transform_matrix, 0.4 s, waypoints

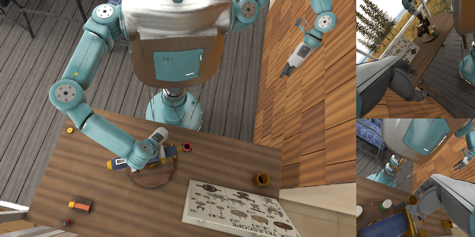R 417 -102 233, 0 1 -100, -74 67 1, 15, tips 15 26 124, 15 67 125, 7 44 74. L 172 460 305, 0 0 -100, -77 64 0, 33, tips 15 -14 124, 15 -80 125, 6 -44 74. Base. Camera 645 -72 1122, -34 6 -94, 10 99 2
right matrix: -0.674 -0.738 -0.004 0.417 -0.738 0.674 0.006 -0.102 -0.002 0.007 -1.000 0.233; gripper: 0.015; thumb: 0.015 0.026 0.124; index: 0.015 0.067 0.125; middle: 0.007 0.044 0.074
left matrix: -0.638 -0.770 0.002 0.172 -0.770 0.638 -0.001 0.460 0.000 -0.002 -1.000 0.305; gripper: 0.033; thumb: 0.015 -0.014 0.124; index: 0.015 -0.080 0.125; middle: 0.006 -0.044 0.074
base: 0.000 0.000 0.000

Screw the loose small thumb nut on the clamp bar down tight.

right matrix: -0.984 -0.177 -0.002 0.417 -0.177 0.984 -0.001 -0.103 0.003 -0.001 -1.000 0.233; gripper: 0.000; thumb: 0.016 0.043 0.120; index: 0.017 0.050 0.120; middle: 0.007 0.044 0.070
left matrix: -0.642 -0.767 0.003 0.172 -0.767 0.642 -0.003 0.460 0.000 -0.004 -1.000 0.304; index: 0.016 -0.080 0.125
base: 0.000 0.001 0.001
